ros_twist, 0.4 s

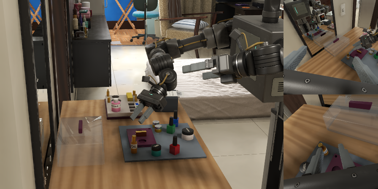R 581 59 963, 67 47 -58, 57 -82 0, 36. L 460 395 1244, 71 -62 -32, -70 -61 -38, 110. Base. Camera 801 1455 1577, -16 -93 -34, -99 16 1

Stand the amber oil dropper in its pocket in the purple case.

right_twist: {linear: {x: -0.011, y: 0.074, z: -0.006}, angular: {x: 0.00, y: 0.00, z: 0.02}}
right_gripper: {position: 0.036}
left_twist: {linear: {x: 0.000, y: 0.000, z: 0.000}, angular: {x: 0.00, y: 0.00, z: 0.00}}
left_gripper: {position: 0.110}
cmd_vel: {linear: {x: 0.000, y: 0.000}, angular: {z: 0.000}}
